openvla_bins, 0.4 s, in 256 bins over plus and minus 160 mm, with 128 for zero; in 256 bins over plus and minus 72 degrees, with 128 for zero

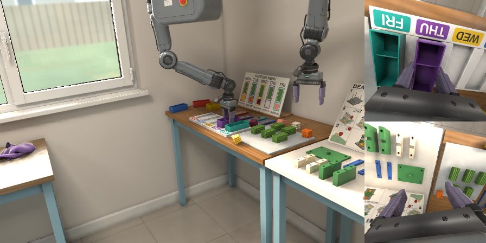R 541 -90 1308, 9 95 30, -73 -14 67, 94. L 270 -10 1779, 6 94 32, -45 -26 85, 51. Base. Camera 1400, -9 -95 -30

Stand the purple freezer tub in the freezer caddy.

128 128 128 128 128 128 255 127 135 131 126 129 126 180 128 128 128
